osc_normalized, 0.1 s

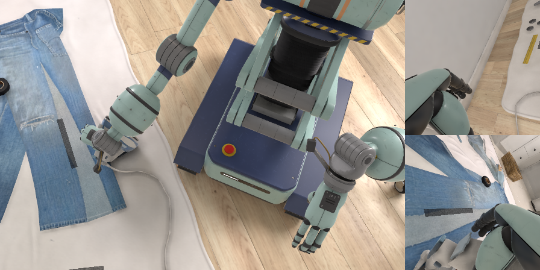R 402 -499 156, -34 8 -94, -12 -99 -4, 88, tips 15 -5 124, 21 98 126, 4 98 125, -12 99 122. L 510 152 474, 0 0 -100, -100 0 0, 96, tips 15 12 123, 21 -106 124, 4 -106 125, -13 -107 122. Camera 886 -38 1347, -49 -12 -87, -38 92 9

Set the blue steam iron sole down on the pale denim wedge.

[0.000, 0.000, 0.000, 0.000, 0.000, 0.000, -0.73, -0.001, 0.026, 0.000, 0.000, -0.018, 0.000, 0.000, -0.020, 0.000, 0.000, -0.018, 0.000, 0.000, 0.000, 0.000, 0.000, 0.000, 0.000, -1.00, 0.000, 0.000, 0.000, 0.000, 0.000, 0.000, 0.000, 0.000, 0.000, 0.000, 0.000, 0.000]
